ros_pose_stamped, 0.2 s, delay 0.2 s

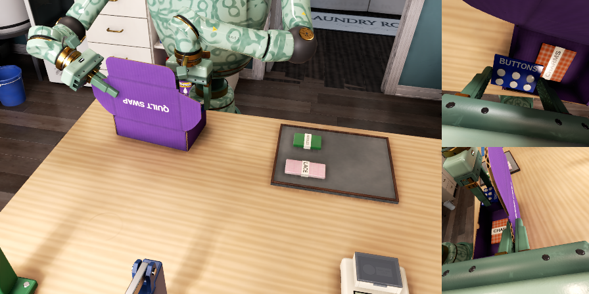R 483 -147 1033, 9 86 -51, 99 -14 -6, 2. L 424 39 988, 0 1 -100, -15 -99 -1, 79. Base. Camera 1326 295 1588, -76 -15 -63, -20 98 1
right_pose: {position: {x: 0.4832, y: -0.1468, z: 1.0330}, orientation: {x: -0.667, y: -0.556, z: -0.358, w: 0.345}}
right_gripper: {position: 0.0024}
left_pose: {position: {x: 0.4243, y: 0.0389, z: 0.9884}, orientation: {x: -0.997, y: 0.074, z: -0.001, w: 0.007}}
left_gripper: {position: 0.0792}
base: {forward: 0.0000, left: 0.0000, turn_left: 0.000}

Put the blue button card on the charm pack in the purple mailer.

right_pose: {position: {x: 0.4830, y: -0.1471, z: 1.0325}, orientation: {x: -0.667, y: -0.556, z: -0.356, w: 0.345}}
right_gripper: {position: 0.0001}
left_pose: {position: {x: 0.4177, y: -0.0501, z: 0.9636}, orientation: {x: -0.997, y: 0.075, z: -0.003, w: 0.004}}
left_gripper: {position: 0.0751}
base: {forward: 0.0002, left: 0.0000, turn_left: 0.000}
